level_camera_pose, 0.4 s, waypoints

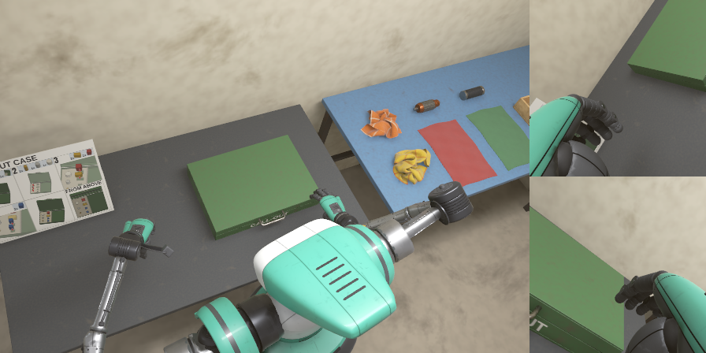R 366 1468 827, -17 91 38, -37 -41 83, 83, tips 15 -2 124, 21 95 125, 4 96 125, -13 96 122, -27 97 106. L -196 1294 581, 0 100 1, -8 1 -100, 62, tips 15 -9 124, 21 -85 125, 4 -85 125, -13 -86 122, -28 -88 109. Base. Camera 1637, 10 83 54, 99 -12 0
R592867457483591538463459583083t500500500i500500500m500500500r500500500l500500500 L451824395500600501492501400062t500500500i500500500m500500500r500500500l500500500 B500500500

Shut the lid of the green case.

done
